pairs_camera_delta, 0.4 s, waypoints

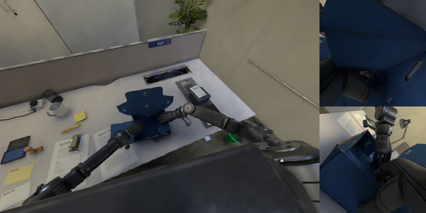R 33 105 731, -31 43 85, -94 2 -35, 47, tips 13 10 105, 17 69 105, 3 69 106, -11 68 102, -23 69 91. L -153 131 749, -26 -13 96, -93 30 -21, 0, tips 12 -33 103, 18 -44 106, 4 -42 103, -10 -39 101, -23 -41 91. Base. Camera 1458, 0 -56 -83

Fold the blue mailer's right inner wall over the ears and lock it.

R: position x=+2 y=+12 z=+21 rotation rx=-2.7 ry=+6.0 rz=-5.1 grip=-18 thumb thumb_x=+0 thumb_y=+7 thumb_z=-1 index index_x=+0 index_y=-4 index_z=+0 middle middle_x=+0 middle_y=-3 middle_z=-1 ring ring_x=+0 ring_y=-3 ring_z=+0 little little_x=+0 little_y=-4 little_z=+0 | L: position x=-3 y=+3 z=+5 rotation rx=+1.2 ry=+0.1 rz=+0.6 thumb thumb_x=+5 thumb_y=-29 thumb_z=-16 index index_x=-3 index_y=+21 index_z=-11 middle middle_x=+0 middle_y=+4 middle_z=-2 ring ring_x=+0 ring_y=+2 ring_z=-1 little little_x=+0 little_y=+0 little_z=+0 | base forward=+0 left=+0 turn_left=+0.0
